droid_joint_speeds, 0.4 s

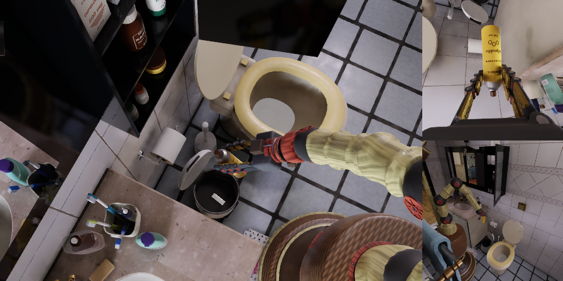R joints 16 -2 41 117 -78 -34 40, 545 11 850, 56 41 -72, -51 86 8, 43. Torso joints 113. Camera 397 268 2135, 16 -20 -97, -78 -63 0

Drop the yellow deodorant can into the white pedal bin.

[-0.09, 0.28, 0.47, -0.40, 0.57, 0.06, -0.60, 0.74, 0.000]
